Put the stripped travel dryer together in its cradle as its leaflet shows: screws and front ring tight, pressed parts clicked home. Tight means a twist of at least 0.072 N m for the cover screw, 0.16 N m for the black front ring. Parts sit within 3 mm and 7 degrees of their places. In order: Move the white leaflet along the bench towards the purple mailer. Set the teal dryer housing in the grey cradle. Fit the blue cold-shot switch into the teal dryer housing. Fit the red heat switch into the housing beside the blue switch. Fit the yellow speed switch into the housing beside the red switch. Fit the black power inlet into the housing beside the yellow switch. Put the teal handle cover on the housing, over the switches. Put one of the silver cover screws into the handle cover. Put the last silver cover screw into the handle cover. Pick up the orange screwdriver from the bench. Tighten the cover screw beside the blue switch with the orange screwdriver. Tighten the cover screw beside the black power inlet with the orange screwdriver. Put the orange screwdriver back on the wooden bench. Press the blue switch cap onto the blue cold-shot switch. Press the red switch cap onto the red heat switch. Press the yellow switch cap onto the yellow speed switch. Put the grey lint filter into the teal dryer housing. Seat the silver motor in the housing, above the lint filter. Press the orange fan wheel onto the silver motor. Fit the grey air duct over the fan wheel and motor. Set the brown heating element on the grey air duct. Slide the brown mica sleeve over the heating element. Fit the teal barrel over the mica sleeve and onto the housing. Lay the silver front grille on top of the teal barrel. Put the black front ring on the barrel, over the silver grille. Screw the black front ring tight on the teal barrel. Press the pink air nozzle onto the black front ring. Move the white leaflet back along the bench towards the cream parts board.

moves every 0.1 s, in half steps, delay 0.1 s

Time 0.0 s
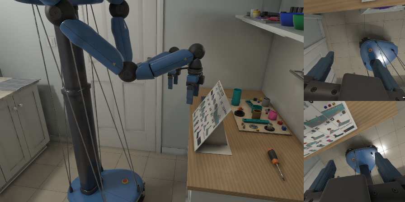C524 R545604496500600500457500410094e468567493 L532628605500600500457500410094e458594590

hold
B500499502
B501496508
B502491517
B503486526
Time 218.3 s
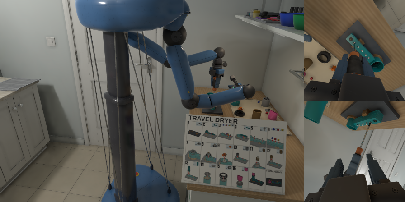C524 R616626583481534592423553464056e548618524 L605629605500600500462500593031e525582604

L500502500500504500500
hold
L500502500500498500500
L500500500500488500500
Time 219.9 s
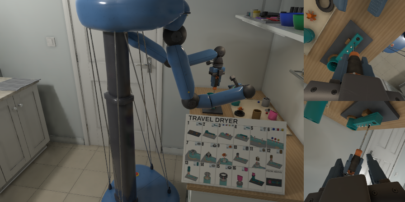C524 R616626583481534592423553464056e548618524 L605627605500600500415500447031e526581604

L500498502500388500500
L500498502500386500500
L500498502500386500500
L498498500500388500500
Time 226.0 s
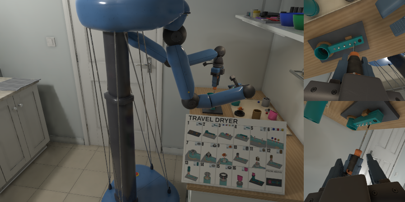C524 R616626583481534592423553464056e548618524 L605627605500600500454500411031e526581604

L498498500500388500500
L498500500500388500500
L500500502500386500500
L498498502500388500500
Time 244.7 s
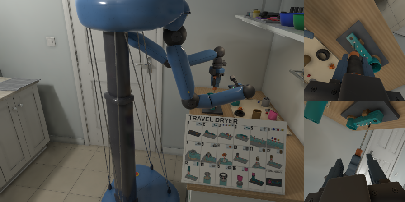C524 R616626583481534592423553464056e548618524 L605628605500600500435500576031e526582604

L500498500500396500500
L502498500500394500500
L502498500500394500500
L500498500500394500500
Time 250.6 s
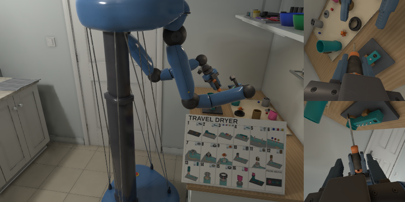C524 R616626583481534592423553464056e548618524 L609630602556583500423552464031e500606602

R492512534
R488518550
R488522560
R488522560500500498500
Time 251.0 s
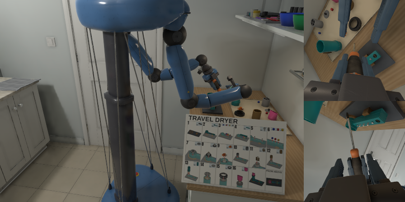C524 R614630593481534592423553464056e547618527 L609630602556583500423552464031e500606602

R488520554
R490516540
R494510526
R496504514
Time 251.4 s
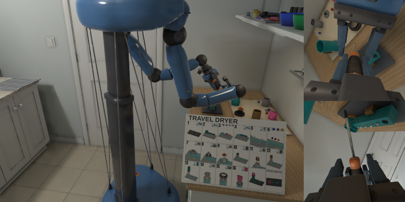C524 R612634602481534592423553464056e546618528 L609630602556583500423552464031e500606602

R498502506500500500460
R500500504500500500460
R500500502500500500460
hold
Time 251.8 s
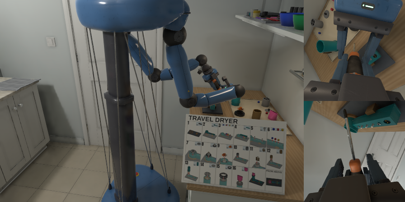C524 R612634604481534592423553464056e546618529 L609630602556583500423552464031e500606602

hold
R500498498500500500460
R500498500500500500461
R500498500
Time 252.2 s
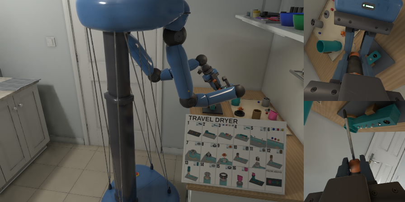C524 R612634603481534592423553464026e546618529 L609630602556583500423552464031e500606602

hold
hold
hold
hold
L498500500500500500525
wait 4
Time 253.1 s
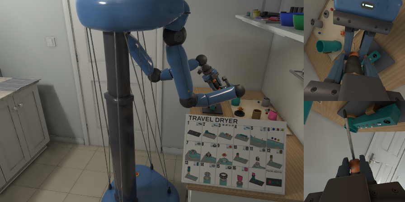C524 R612634603481534592423553464026e546618529 L609630602556583500423552464056e500606602

hold
L494490500
L482472500
L468452500
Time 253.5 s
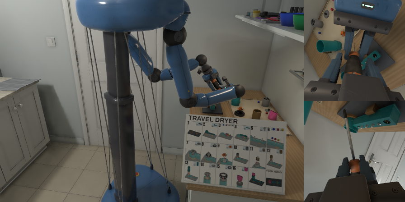C524 R612634603481534592423553464025e546618529 L609629602556583500423552464056e500607602

L456436500
L454432498
L460440498
L472460500
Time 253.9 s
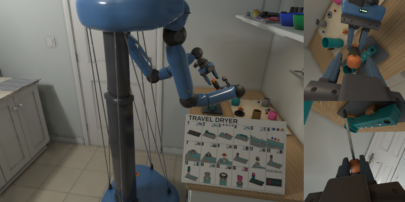C524 R612634603481534592423553464025e546618529 L599615602557582500423553464056e498608602

R500500500 L488482500
hold
hold
hold
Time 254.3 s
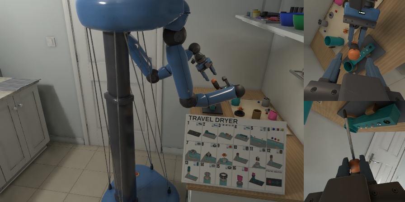C524 R612634603481534592423553464025e546618529 L596611602556583500423552464056e498608602

R520504490496506496500 L496502520500496502500
R544508480488510494500 L492508544500490502500
R572514466480516492500 L486514574500484504500
R594518452476522488500 L480518596498480506500
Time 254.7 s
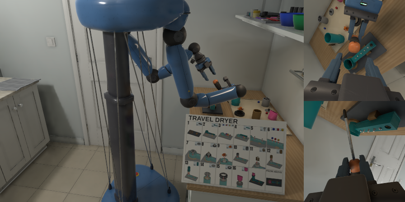C524 R618636600487541590423553465025e550617529 L595612608555583503424551460056e497609605

R606516436472526486500 L472522612498476506500
R612512424470528486500 L464524618500474506500
R610508416468528486500 L454522618498474506500
R604502410468528488500 L448522616498474506500
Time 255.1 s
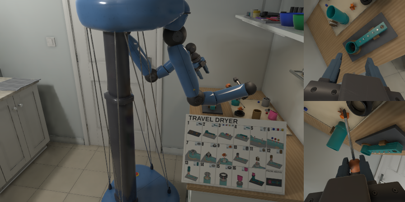C524 R642639586508559580422554469025e560613527 L589617633550586511431547446056e493610613

R598496404470528488500 L444522614498472506500
R590496400472526488500 L440522610498472506500
R568504398474524494500 L432524606498472506500
R546514396476522502500 L426524604498472506500
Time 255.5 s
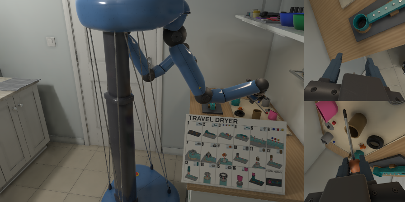C524 R663639564528573562420554473025e568609524 L576622658543588519442543431056e487612620

R528530386476522508500 L420522600496470506500
R514540376474524512500 L414522594496470506500
R502542370474526516500 L410522588496472506500
R496538368476526518500 L406522584496472506500
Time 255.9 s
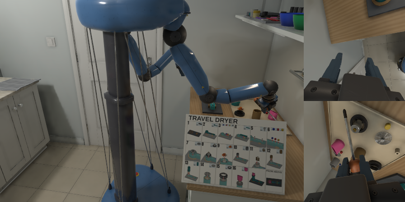C524 R668647538531585542412543478025e571607519 L557628680534591525457538418056e480613625

R488536366476524518500 L402522580496470506500
R480534366476524518500 L398522574496470506500
R472530368476526518500 L392522566496470506500
R466526368476526520500 L388522560494470504500
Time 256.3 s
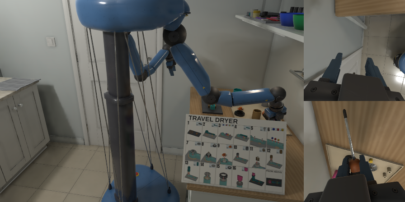C524 R666655509525595521404528490025e573606512 L535633697524593528475534409056e472615629

R458522370478524522500 L386522554494470504500
R452520374478524520500 L384522548494468504500
R446516380478524520500 L380522540494468504500
R444512388480524520500 L378522532494468504500
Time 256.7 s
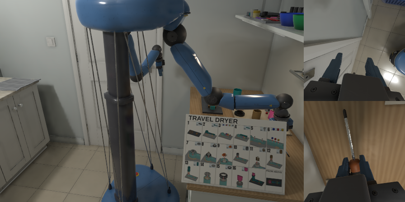C524 R656660481512599501401512505025e573604505 L510638709516595527496528404056e464616630

R452512408484520518500 L376522524494468504500
R460516430488514514500 L374522518492468504500
R474532458492508508500 L374522510492468504500
R488548482496504504500 L376522502494468502500
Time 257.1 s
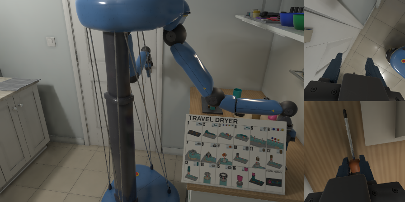C524 R647663462500599489402502517025e574602500 L482643714507597525519523405056e457617628

R496544496 L376522494492466502500
R498530500 L374520486492466502500
R498514500 L376520476492466502500
R498504500 L378522468492466500500
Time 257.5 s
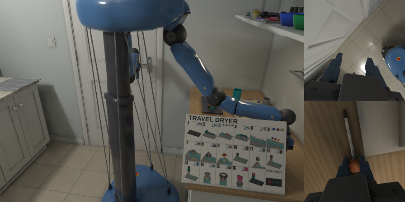C524 R646672461498599488402501518025e574602500 L454648712501598520543517411056e450619625

L380522460492466500500
L384522452492464500500
L390520444490464500500
L394520436490464500500
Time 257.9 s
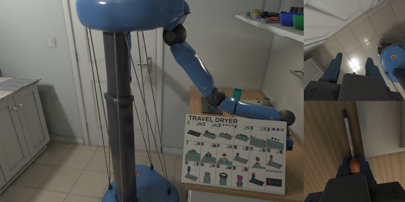C524 R645672461499599488402501518025e574602500 L428653702498599513566512425056e446620620

L398520428492462498500
L404520422492462498500
R500498500 L412520416490462496500
L422518416492464496500
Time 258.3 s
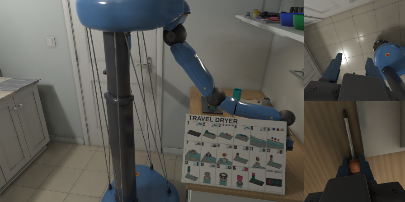C524 R645672461499599489402501518025e574602500 L406657685497600506584505446056e444620614

L440516424494470498500
L456512438494476498500
L472508456496482498500
L484504474496490500500
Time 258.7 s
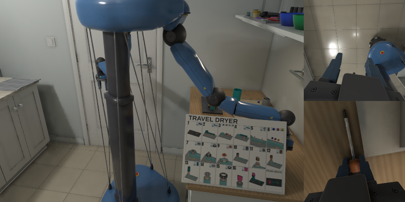C524 R645672461499599489402501518025e574602500 L394660671500600502593501464056e444621611

L492502488498496500500
hold
hold
hold
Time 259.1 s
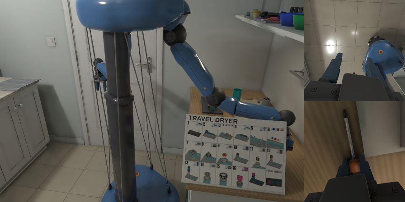C524 R645672461499599488402501518025e574602500 L392661667500600501595500469056e444621610

hold
R500504500
R502508500
R502508500
R500504500500500500521
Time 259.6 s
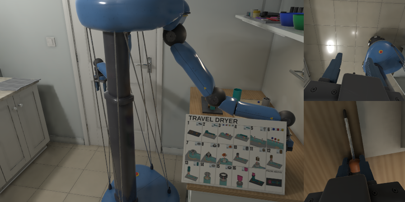C524 R646673461498599489402501518025e574601500 L392661668500600500595500469056e444621610

hold
R500500500
hold
hold
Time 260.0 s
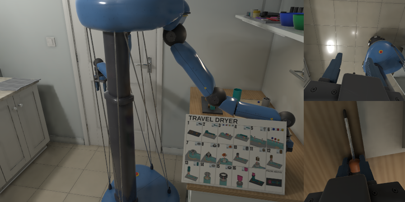C524 R646674461498599489402501518028e575601500 L392661668500600500595500469056e444621610

hold
hold
hold
R500470500
